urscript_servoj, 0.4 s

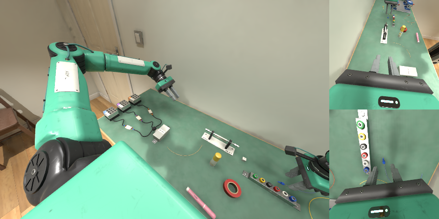R joints 95 52 -106 112 89 -78 137, 538 -255 50, 0 0 -100, 98 21 0, 38. L joints -53 115 37 95 163 -63 84, 557 331 176, -2 -82 -57, -100 2 -1, 23. Torso joints 557. Base. Camera 119 54 554, 57 47 -68, 63 -77 0
servoj([1.6644, 0.9151, -1.8426, 1.9465, 1.5488, -1.3599, 2.3859]) # right
rq_move(167) # right
servoj([-0.9172, 2.0021, 0.6479, 1.6650, 2.8506, -1.1061, 1.4701]) # left
rq_move(201) # left
set_torso([0.557])
set_base([0.000, 0.000, 0.0000])

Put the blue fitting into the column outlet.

servoj([1.6545, 0.9126, -1.8450, 1.9443, 1.5404, -1.3531, 2.3877]) # right
rq_move(188) # right
set_base([0.000, 0.000, -0.0002])
